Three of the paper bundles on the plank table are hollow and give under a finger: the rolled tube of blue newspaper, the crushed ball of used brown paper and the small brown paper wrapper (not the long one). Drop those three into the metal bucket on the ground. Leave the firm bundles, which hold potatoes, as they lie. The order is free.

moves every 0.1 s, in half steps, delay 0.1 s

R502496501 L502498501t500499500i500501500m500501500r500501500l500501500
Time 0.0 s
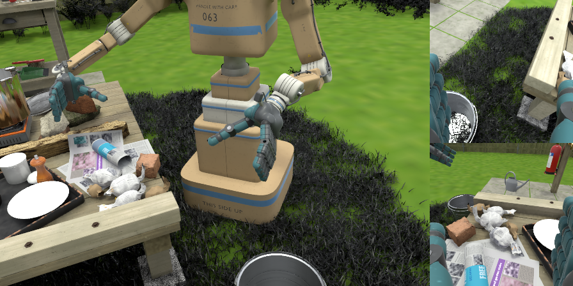C530 R354633572548520415413496450156t500404681i543593684m514593684r486593684l457593684e386588671 L507639471435551444429485569156t500597680i543407683m514407683r486407683l457407683e592620578

L497498501499502497500t500494500i500506500m500506500r500506500l500506500
L492502502498506492500t500488500i500512500m500512500r500512500l500512500
L484504505494510485500t500488500i500512500m500512500r500512500l500512500
L476508505492514482500t500490500i500511500m500511500r500511500l500511500
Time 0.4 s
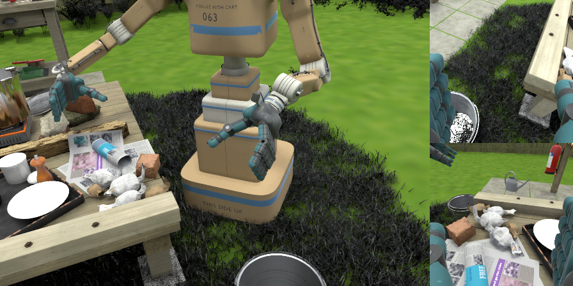C530 R354633572549520415414496450156t500404681i543593684m514593684r486593684l457593684e386588671 L506640472435553445431489571147t500589681i543416684m514416684r486416684l457416684e591621578

L472510505491518479500t500490499i500511500m500511500r500511500l500511500
L469512506491520475500t500490500i500511500m500511500r500511500l500511500
L468514507490520474500t500490500i500511500m500511500r500511500l500511500
L467512506490522474500t500490500i500511500m500511500r500511500l500511500
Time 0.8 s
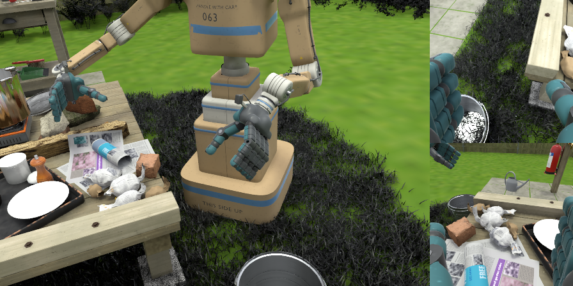C530 R354633572548520415414496450156t500404681i543593684m514593684r486593684l457593684e386588671 L499643473438560450441506580122t500577681i543429684m514429684r486429684l457429684e582622576

L468512507490522474500t500490500i500511500m500511500r500511500l500511500
L468512507489524475500t500490500i500511500m500511500r500511500l500511500
L467512509488524477500t500490500i500511500m500511500r500511500l500511500
L466510508488524477500t500490500i500511500m500511500r500511500l500511500
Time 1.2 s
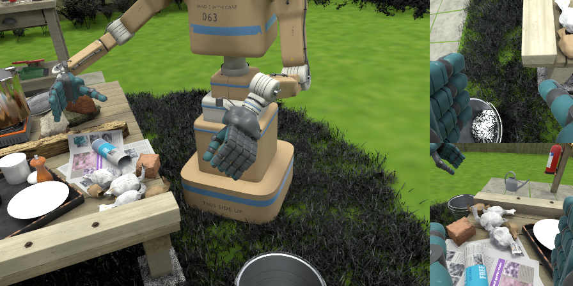C530 R354633572548520415413496450156t500404681i543593684m514593684r486593684l457593684e386588671 L491647474442568455459524588099t500567681i543442684m514442684r486442684l457442684e571623573

L466510508488526477500t500490500i500512500m500512500r500512500l500512500
L467510509489526478500t500490500i500505500m500505500r500505500l500505500
L467510509488526480500t500490500i500505500m500505500r500505500l500505500
L467508509487528482500t500490500
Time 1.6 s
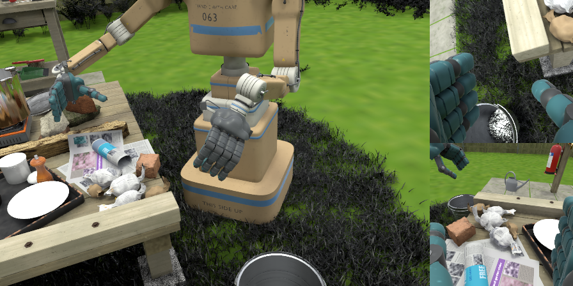C530 R354633572548520415414496450156t500404681i543593684m514593684r486593684l457593684e386588671 L483650476446573459482537591078t500557681i543453684m514453684r486453684l457453684e561623572

L467508509487528482500t500496499i500504499m500504499r500504499l500504499
L467508509489528482500i500501500m500501500r500501500l500501500
L467510509488528484500t500499500
L469510510487530486500t500492499i500503500m500503500r500503500l500503500
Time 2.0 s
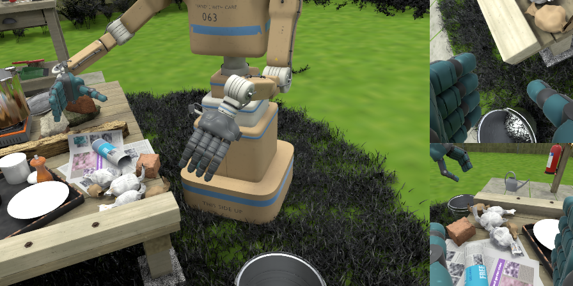C530 R354633572548520415414496450156t500404681i543593684m514593684r486593684l457593684e386588671 L476653478448577464508547588069t500551680i543456684m514456684r486456684l457456684e553622571

L468508512489530487500t500497500i500500499m500500499r500500499l500500499
L469508510489530487500t500496500i500501500m500501500r500501500l500501500
L469510510489532487500t500500501i500499500m500499500r500499500l500499500
L472510509489532487500t500501500i500499500m500499500r500499500l500499500
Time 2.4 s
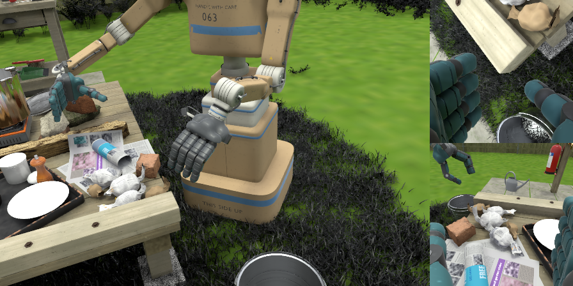C530 R354633572548520415414496450156t500404681i543593684m514593684r486593684l457593684e386588671 L468656480448580469533552579064t500547680i543457683m514457683r486457683l457457683e546620570

L472508509489532487500t500501500
L471508511490532490500
L472508514490532490500
L474508513491532488500
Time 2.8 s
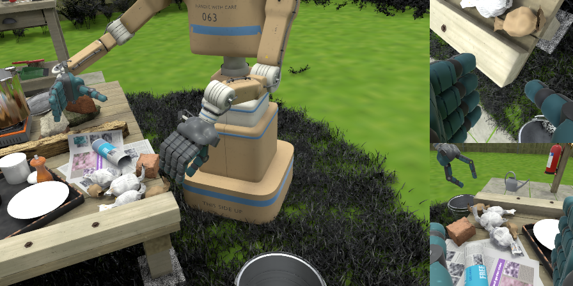C530 R354633572549520415414496450156t500404681i543593684m514593684r486593684l457593684e386588671 L462659482449582475556554563066t500548681i543456683m514456683r486456683l457456683e541618567

L474508513492532489500
L474508513494534490500
L476506514494534490500
L476506514493534492500
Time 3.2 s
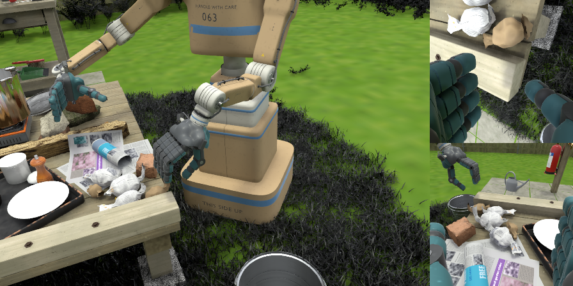C530 R354633572549520415414496450156t500404681i543593684m514593684r486593684l457593684e386588671 L455661485451586483575551543066t500548681i543456683m514456683r486456683l457456683e536615564

L476506514494534490500
L476506514494532490500
L476504514494532490500
L478506515495532488500
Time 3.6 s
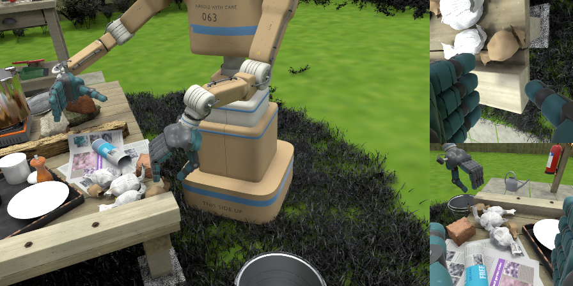C530 R354633572548520415414496450156t500404681i543593684m514593684r486593684l457593684e386588671 L450664489455589491587546519066t500548681i543456683m514456683r486456683l457456683e531612560

L479504513494532490500
L481504514496528491500
L484502512498524492500
L488500509498520492500
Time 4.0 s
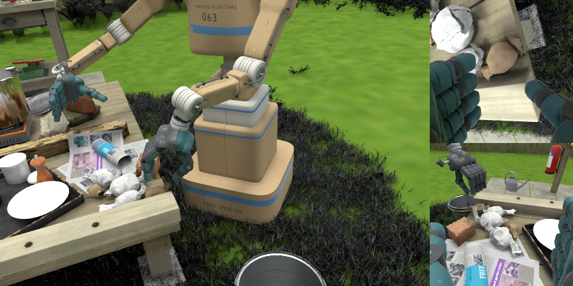C530 R354633572549520415414496450156t500404681i543593684m514593684r486593684l457593684e386588671 L445665492461592498592539497066t500548681i543456683m514456683r486456683l457456683e526607556

L491500509497516494500
L493498508497512496500
L497498505499508497500
R504494500
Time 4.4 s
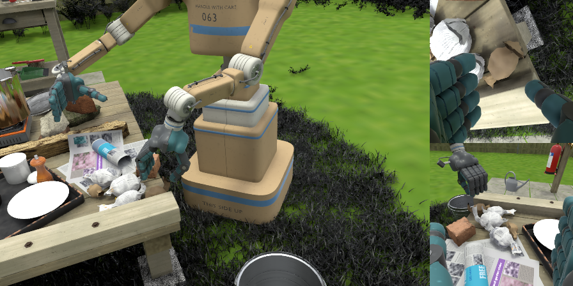C530 R354633572549520415414496450156t500404681i543593684m514593684r486593684l457593684e386588671 L443666493465594500593535486066t500548681i543456683m514456683r486456683l457456683e522604554

hold
hold
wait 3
L503494502
L503492502
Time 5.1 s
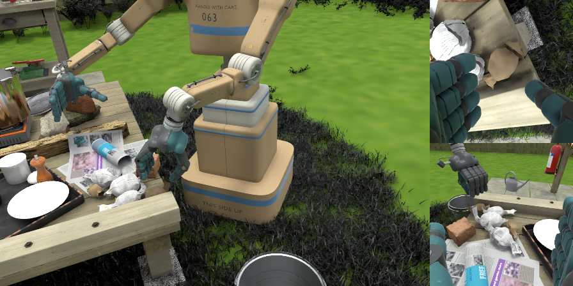C530 R354633572549520415414496450156t500404681i543593684m514593684r486593684l457593684e386588671 L442666493465594501593534485066t500548681i543456683m514456683r486456683l457456683e522603554

hold
hold
hold
L497516505503496499500
L494536510505494498500
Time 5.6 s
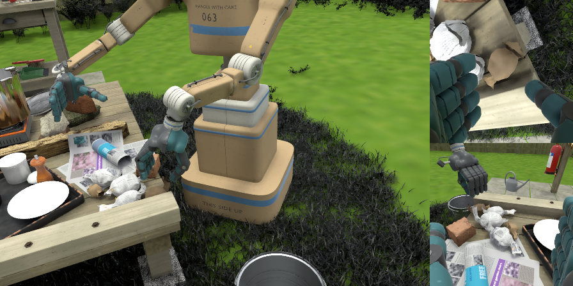C530 R354633572549520415414496450156t500404681i543593684m514593684r486593684l457593684e387588671 L443666493465594501593534485066t500548681i543456683m514456683r486456683l457456683e522603554

L491552511505494498500
L490556510505494498500
L491552509503496499500
L493542505
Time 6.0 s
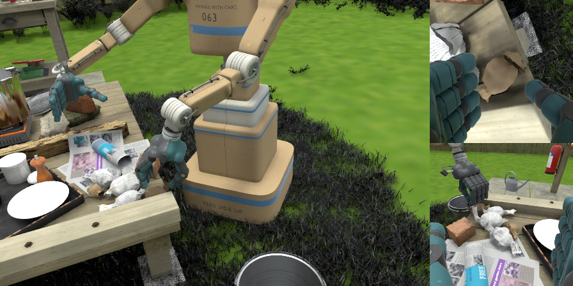C530 R354633572549520415414496450156t500404681i543593684m514593684r486593684l457593684e387588671 L440677495467594504594533491066t500548681i543456683m514456683r486456683l457456683e519600551

L494532503
L499522502
L502508501499498502500
hold
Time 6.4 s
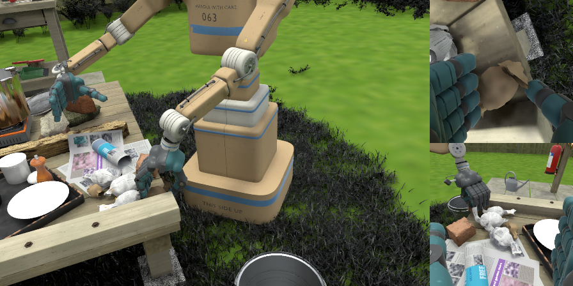C530 R354633572548520415414496450156t500404681i543593684m514593684r486593684l457593684e387588672 L438686495467594504594533491066t500548681i543456683m514456683r486456683l457456683e516595548

hold
hold
L503496504t500495500i500505500m500505500r500505500l500505500
L503498504t500489500i500510500m500510500r500510500l500510500
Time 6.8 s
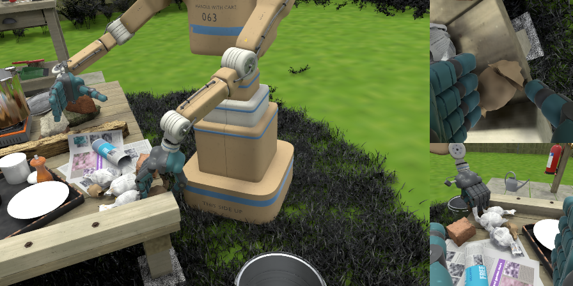C530 R354633572549520415414496450156t500404681i543593684m514593684r486593684l457593684e386588672 L438686495467594503594534492066t500548681i543456683m514456683r486456683l457456683e516596548

L503498504t500488500i500512500m500512500r500512500l500512500
L503498504t500488500i500512500m500512500r500512500l500512500
L503498504t500487500i500512500m500512500r500512500l500512500
L503498504t500487500i500512500m500512500r500512500l500512500
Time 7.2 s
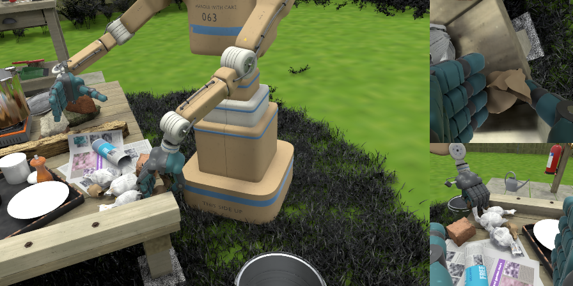C530 R354633572549520415414496450156t500404681i543593684m514593684r486593684l457593684e387588671 L438687495467594503594534492042t500537681i543469684m514469684r486469684l457469684e516595548

L505500503t500487500i500512500m500512500r500512500l500512500
L505500503t500497499i500501500m500501500r500501500l500501500
Lt500493498i500503499m500503499r500503499l500503499
Lt500490497i500505499m500505499r500505499l500505499
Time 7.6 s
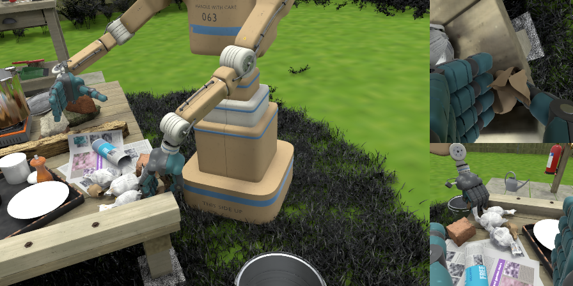C530 R354633572549520415414496450156t500404681i543593684m514593684r486593684l457593684e387588671 L437688495467594503594534492026t500529681i543477684m514477684r486477684l457477684e515594547

Lt500488496i500506498m500506498r500506498l500506498
Lt500490497
Li500504499m500504499l500504499
hold
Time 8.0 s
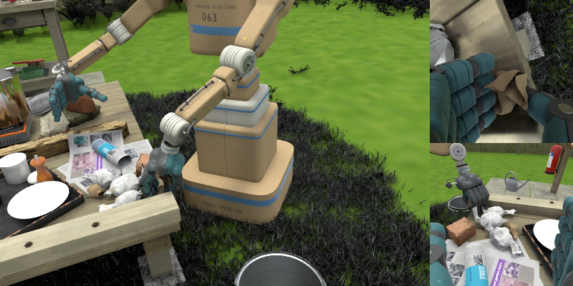C530 R354633572549520415414496450156t500404681i543593684m514593684r486593684l457593684e387588671 L437688495467594503594534492016t500522679i543481683m514481683r486481683l457481683e515593547

L506492506
L507492508t500496499r500503500
Lt500496499i500502500m500502500l500502500
L504494505i500503499m500503499l500503499
